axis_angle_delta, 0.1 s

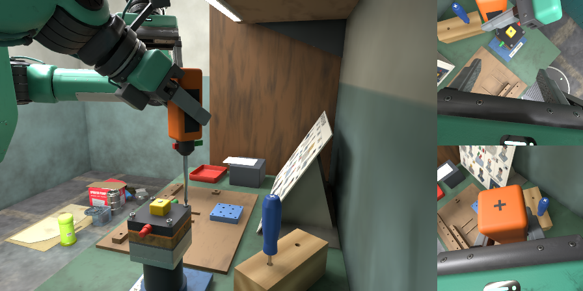R 658 -103 325, 59 52 -62, 66 -75 0, 42. L 568 -27 376, 15 -42 -89, -94 -34 0, 90. Base. Camera 736 -549 387, -8 97 -24, 100 8 1

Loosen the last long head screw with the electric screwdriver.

right position: 0.0 -0.1 -0.7; gripper: 3.2
left position: 0.0 0.0 0.0
base: 0.0 0.0 0.0
